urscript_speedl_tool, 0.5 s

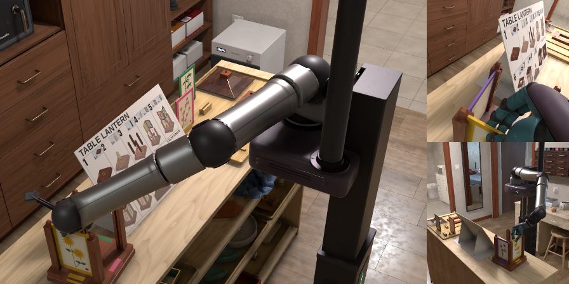R -373 1099 1095, -38 92 12, 28 -1 96, 0, tips 16 40 125, 24 55 125, 6 53 125, -10 43 56, -22 41 51. Base. Camera 2148, 0 60 80, 100 0 0

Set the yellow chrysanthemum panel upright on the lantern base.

speedl(in_tool([-0.002, 0.000, 0.003, 0.00, 0.00, 0.00]), a=5)
rq_move(255)
set_thumb([-0.003, -0.018, 0.006])
set_index([0.000, 0.005, 0.002])
set_middle([0.001, 0.010, 0.004])
set_ring([0.000, 0.000, 0.000])
set_little([0.000, 0.000, 0.000])
set_base([0.000, 0.000, 0.000])
